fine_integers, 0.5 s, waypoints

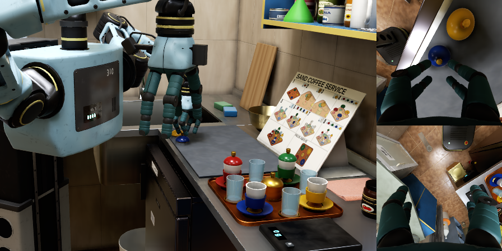R 423 -266 334, 0 0 -100, 0 100 0, 112, tips 19 -66 131, 19 66 131, -19 66 131, -19 -66 131. L 117 585 57, 0 0 -100, 37 93 0, 29, tips 19 23 131, 19 -23 131, -19 -22 131, -19 22 131. Base. Camera 710 -939 526, -35 90 -27, 93 37 3
42257,-26552,33448,-19,-31389,23,11170,1857,-6589,13114,1857,6577,13119,-1857,6575,13119,-1857,-6574,13119,11702,58518,5689,-5852,-30850,4,2927,1900,2294,13078,1857,-2253,13114,-1857,-2243,13117,-1857,2248,13111,0,0,0

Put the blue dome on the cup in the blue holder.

42243,-26547,33453,-20,-31382,20,11170,1857,-6583,13117,1857,6567,13123,-1857,6567,13123,-1857,-6567,13123,11707,58507,4685,-5840,-30857,-9,1355,1901,1536,13077,1857,-1346,13113,-1857,-1336,13116,-1857,1341,13110,7,-1,-1
